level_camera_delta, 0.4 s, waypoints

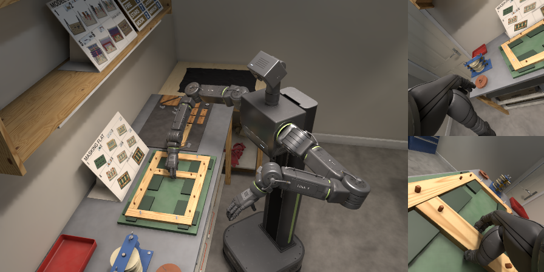R -192 1208 1282, 1 100 -1, -20 -1 -98, 38, tips 12 14 104, 19 64 105, 5 64 105, -8 35 48, -17 32 45. L 109 959 806, 0 100 0, 98 0 22, 81, tips 13 10 103, 18 -89 104, 3 -90 105, -11 -90 102, -24 -88 86. Base. Camera 1243, -2 60 80, 100 3 0

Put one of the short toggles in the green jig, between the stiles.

R500502500500500500499t500499500i500501500m500500500r500500499l501501501 L500500500 B500500500
